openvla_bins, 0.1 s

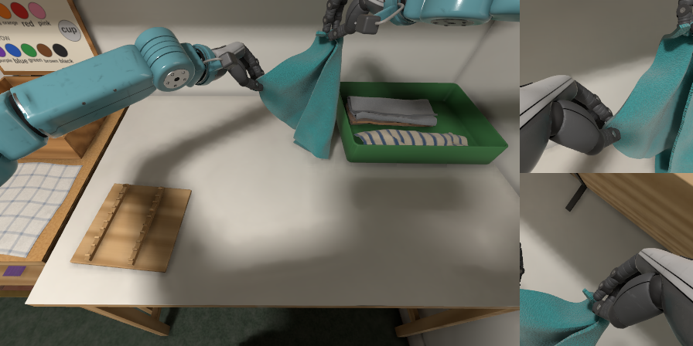R 134 -259 457, -22 18 96, -22 -97 13, 0, tips 16 42 123, 23 56 125, 4 56 125. L -3 -194 547, 60 37 71, -10 91 -40, 0, tips 16 -42 123, 21 -59 125, 4 -54 123. Base. Head 0 52. Camera 520, 0 -62 -78

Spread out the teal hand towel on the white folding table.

128 128 129 128 131 131 0 128 128 128 128 128 128 128 128 128 123 123 123 133 121 129 0 128 128 128 128 128 128 128 128 128 128 128 128 128 128
